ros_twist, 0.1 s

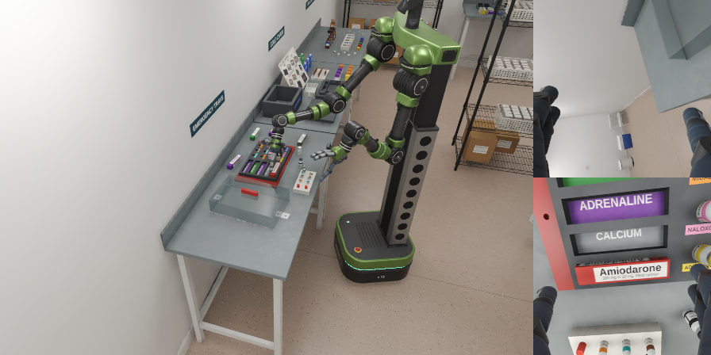R 692 49 95, 2 0 -100, -38 -93 -1, 126, tips 0 -79 143, 12 77 145, -12 77 145. L 528 431 317, 86 40 -33, -31 -11 -94, 126, tips 0 75 145, 12 -74 147, -12 -74 147. Base. Camera 852 1838 1364, -5 -79 -61, -100 7 -2

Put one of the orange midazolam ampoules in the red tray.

right_twist: {linear: {x: 0.001, y: 0.000, z: 0.059}, angular: {x: 0.00, y: 0.00, z: 0.00}}
right_gripper: {position: 0.126}
right_thumb: {thumb_x: 0.000, thumb_y: 0.000, thumb_z: 0.000}
right_index: {index_x: 0.000, index_y: 0.000, index_z: 0.000}
right_middle: {middle_x: 0.000, middle_y: 0.013, middle_z: -0.005}
left_twist: {linear: {x: 0.000, y: 0.000, z: 0.000}, angular: {x: 0.00, y: 0.00, z: 0.00}}
left_gripper: {position: 0.126}
left_thumb: {thumb_x: 0.000, thumb_y: 0.000, thumb_z: 0.000}
left_index: {index_x: 0.000, index_y: 0.000, index_z: 0.000}
left_middle: {middle_x: 0.000, middle_y: 0.000, middle_z: 0.000}
cmd_vel: {linear: {x: 0.000, y: 0.000}, angular: {z: 0.00}}
